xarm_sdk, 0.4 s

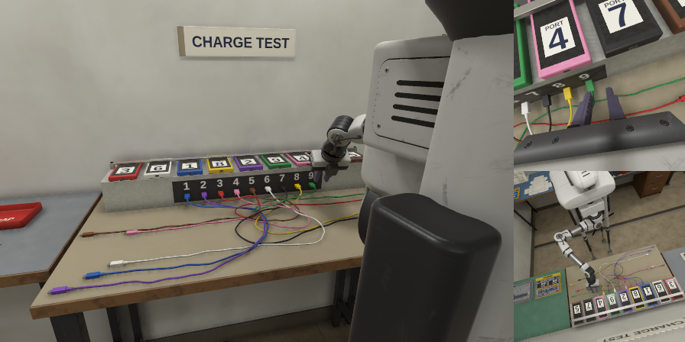R 790 -264 74, 56 -16 -81, -28 -96 0, 25. Base. Camera 54 271 410, 87 -36 -33, -38 -92 0
arm.set_servo_cartesian([789.9, -263.6, 73.8, 179.9, -35.7, -15.9])
arm.set_gripper_position(192)
base.move(0.0, 0.0, 0.0)

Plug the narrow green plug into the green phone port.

arm.set_servo_cartesian([764.3, -331.5, 85.0, 180.2, -35.2, -43.5])
base.move(0.2, 0.0, 0.0)
